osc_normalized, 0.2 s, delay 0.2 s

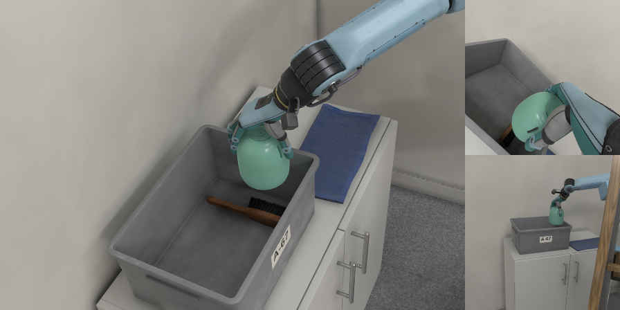R 448 649 262, 0 0 -100, 56 83 0, 96, tips 15 -9 123, 21 102 125, 4 104 125, -12 100 122, -27 95 107. Camera -362 855 1099, 69 -12 -71, -29 -95 -11

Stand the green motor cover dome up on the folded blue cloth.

[0.175, -0.245, 0.013, 0.000, 0.000, 0.000, -0.72, 0.000, 0.000, 0.000, 0.000, 0.000, 0.000, 0.000, 0.000, 0.000, 0.000, 0.000, 0.000, 0.000, 0.000, 0.000]
